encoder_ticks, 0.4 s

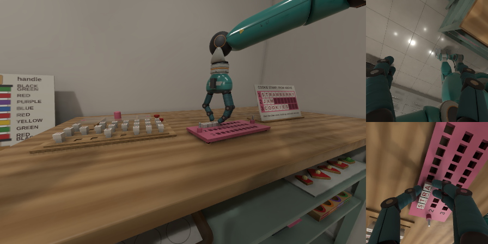R joints 92 116 -78 117 -76 74 20, 376 -461 43, -1 0 -100, -100 -3 1, 20, tips 0 -19 145, 12 18 146, -12 18 147. L joints 44 107 27 124 -48 115 -32, 289 332 258, 0 0 -100, 0 -100 0, 126, tips 0 75 145, 12 -74 147, -12 -74 147. Torso joints 398. Base. Head -46 14. Camera 163 -67 135, 68 -70 -24, -72 -70 0
3090,3372,1161,3381,1182,2890,2281,20,0,-19,145,12,18,146,-12,18,147,2545,3265,2359,3461,1498,3352,1680,126,0,75,145,12,-74,147,-12,-74,147,398,0,0,2048,1527,2208

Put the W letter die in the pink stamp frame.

3126,3289,1237,3388,1187,2972,2419,24,0,-21,145,12,20,146,-12,20,147,2545,3266,2358,3461,1498,3352,1680,126,0,75,145,12,-74,147,-12,-74,147,398,0,0,2048,1527,2208
